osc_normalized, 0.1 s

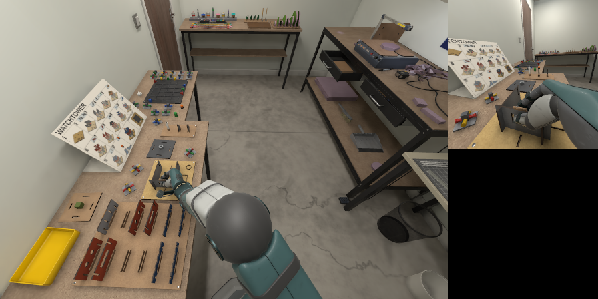R 10 702 52, -51 53 -67, 65 75 10, 0, tips 16 39 125, 24 55 126, 7 54 126. Base. Head 52 50. Camera -13 233 732, 39 51 -77, 79 -61 0

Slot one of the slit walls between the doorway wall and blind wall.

[0.000, 0.000, 0.000, 0.000, 0.000, 0.000, 0.80, -0.003, -0.022, -0.002, -0.001, 0.024, -0.003, -0.001, 0.024, -0.002, 0.000, 0.000, 0.000, 0.000, 0.000]
